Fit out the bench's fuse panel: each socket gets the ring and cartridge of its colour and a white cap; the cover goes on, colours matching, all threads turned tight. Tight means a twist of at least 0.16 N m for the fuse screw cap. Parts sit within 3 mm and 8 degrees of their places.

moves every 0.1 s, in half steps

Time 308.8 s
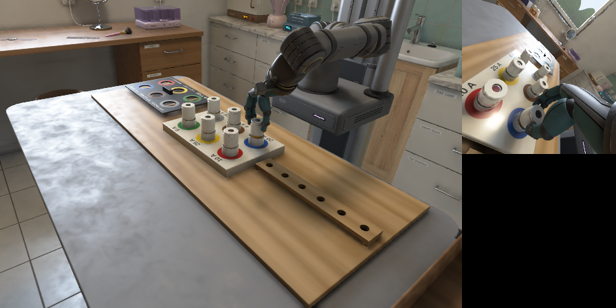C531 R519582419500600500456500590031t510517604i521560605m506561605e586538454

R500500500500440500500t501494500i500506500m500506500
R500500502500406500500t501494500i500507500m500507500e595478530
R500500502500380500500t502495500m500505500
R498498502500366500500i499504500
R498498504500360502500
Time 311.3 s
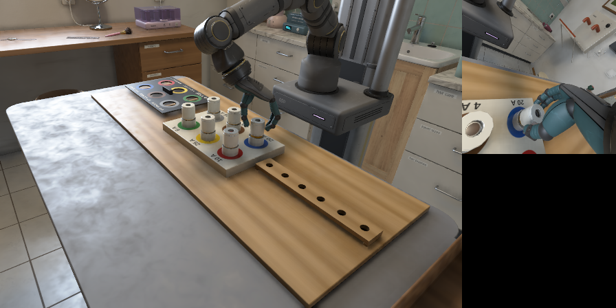C531 R519582418500600500599500488036t513515604i520564605m506563605e547517472

R500498502t500504500i500496500m500495500
Ri500496500m500495500
Rt500504500i500496500m500500499
Rt500499500i500501500m500499499
Rt500506499i500498500m500496499
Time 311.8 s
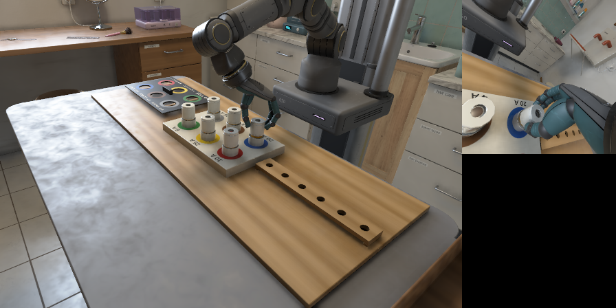C531 R519582419500600500600500502030t513518604i520561605m506561605e545521470

R498500502500510500500t501512497i499495499m500492498
R498500502500538500500t501513497
R498498502500572500500t501513497i499494499m499492498e523446527
R498498500500608500500
R500498500500634500500
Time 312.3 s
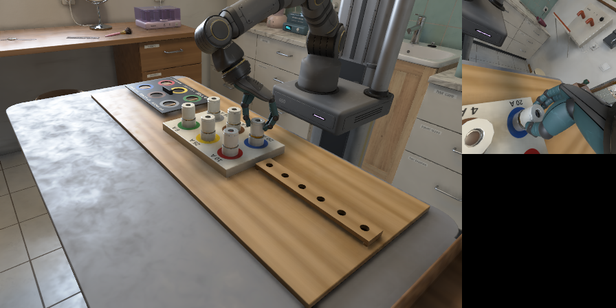C531 R519582418500600500594500466027t513519604i520559605m505559605e548514473

R498498500500650500500t501513497m500492498
R500498502500656500500t501515497i499493499e576410568
R498500502500656500500t501517495i499493498m500492497
R500500502500656500500t501519495i499492498m500491497
R498500502500656500500i499493498
